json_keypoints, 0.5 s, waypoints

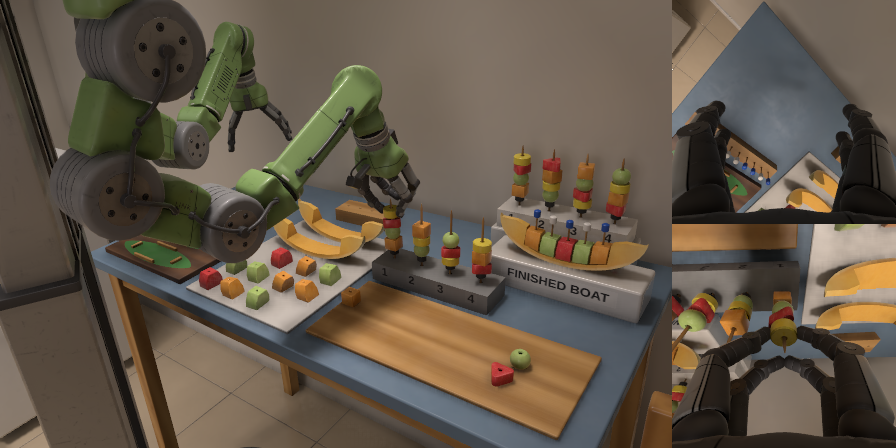R 486 -24 151, 34 19 -92, -49 87 0, 24, tips 19 -20 146, 18 20 146, -18 7 142, -18 -7 142. L 362 479 175, 15 14 -98, 94 -31 10, 126, tips 18 74 147, 18 -74 147, -18 -74 147, -18 74 147. Base. Camera 37 -910 583, 31 85 -43, 92 -38 -8
{"right": {"points": [445.4, -46.6, 261.4, 496.7, -43.0, 150.8, 475.0, -4.5, 150.8], "thumb": [18.6, -19.9, 146.0], "index": [18.4, 20.3, 146.5], "middle": [-18.4, 6.5, 142.2], "ring": [-18.4, -6.7, 142.2]}, "left": {"points": [344.5, 461.9, 292.0, 431.3, 456.0, 181.7, 293.3, 501.7, 167.4], "thumb": [18.4, 74.0, 146.6], "index": [18.4, -74.1, 146.5], "middle": [-18.4, -74.1, 146.5], "ring": [-18.4, 74.1, 146.5]}, "base": [0.0, 0.0, 0.000]}

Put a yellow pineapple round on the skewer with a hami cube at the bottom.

{"right": {"points": [445.1, -47.4, 256.4, 497.3, -45.6, 145.7, 473.5, -3.3, 145.7], "thumb": [18.5, -22.8, 145.9], "index": [18.4, 22.7, 146.7], "middle": [-18.4, 9.1, 142.5], "ring": [-18.4, -9.2, 142.6]}, "left": {"points": [344.8, 461.9, 292.0, 431.6, 456.0, 181.7, 293.6, 501.7, 167.4]}, "base": [0.1, 0.0, 0.000]}
